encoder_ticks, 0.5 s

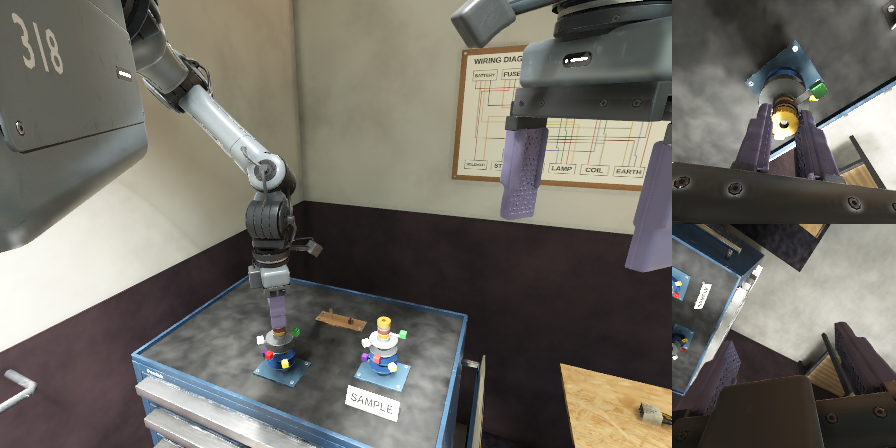R joints 147 6 -138 122 -30 31 -162, 387 -64 455, 0 0 -100, 0 -100 0, 94. L joints 25 82 -75 123 -48 -32 -63, 215 382 133, 0 1 -100, -1 -100 -1, 25. Torso joints 770. Base. Camera 149 -244 542, 28 90 -33, 95 -31 -3
3719,2111,472,3435,1711,2405,207,94,2332,2980,1192,3447,1497,1689,1329,25,770,0,0,2048

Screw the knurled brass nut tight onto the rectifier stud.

3720,2112,472,3435,1710,2405,207,94,2336,2980,1187,3448,1501,1688,861,0,770,0,0,2048
